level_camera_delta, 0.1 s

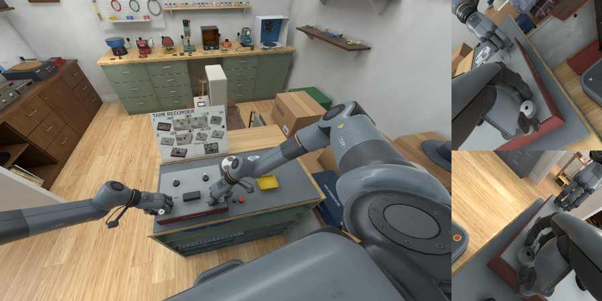R -24 684 292, 1 100 -1, -93 1 -38, 20, tips 17 21 107, 26 72 109, 6 44 75, -13 40 66. L -280 669 233, -1 100 1, -97 0 -23, 35, tips 17 -21 123, 26 -72 125, 6 -73 125, -15 -73 121. Base. Head -19 49. Camera 754, 0 75 66, 100 0 0

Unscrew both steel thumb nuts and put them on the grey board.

R502499500501557501500t500500500i500500500m500500500r500500500 L501500501499557500501t500500500i500500500m500500500r500500500 B500500500
